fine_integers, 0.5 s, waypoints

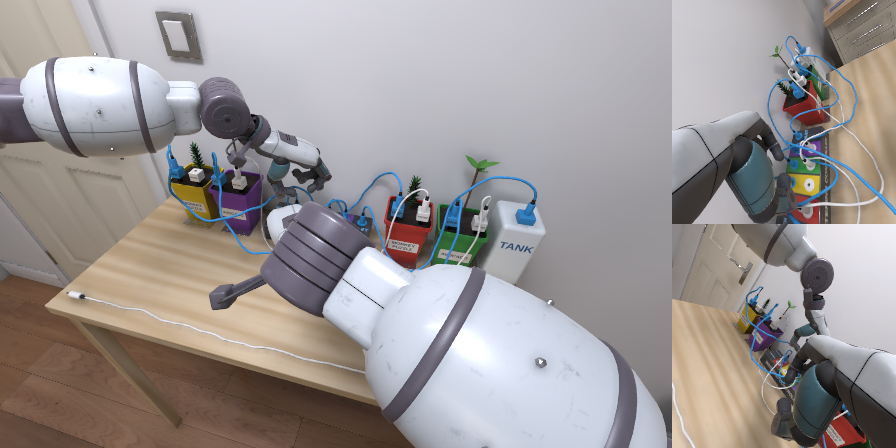R 693 -137 178, 26 6 -96, 83 49 26, 13, tips 24 34 133, 26 82 135, 9 54 93. L 918 -69 162, 17 2 -99, -55 83 -8, 12, tips 25 -35 133, 26 -80 135, 9 -55 94. Base. Camera 357 -289 578, 74 18 -65, 25 -97 2
69349,-13717,17751,14702,25378,2729,1346,2429,3428,13329,2627,8198,13546,887,5430,9255,91849,-6875,16227,-8606,28452,-422,1189,2465,-3501,13289,2617,-8003,13516,864,-5457,9418,0,0,0

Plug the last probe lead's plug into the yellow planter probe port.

69535,-5687,19786,15897,24608,3668,1329,2450,3419,13331,2635,8274,13471,889,5408,9203,74736,3271,18832,-13610,27116,-199,1111,2468,-3607,13290,2622,-7982,13507,862,-5435,9372,9,-10,-4
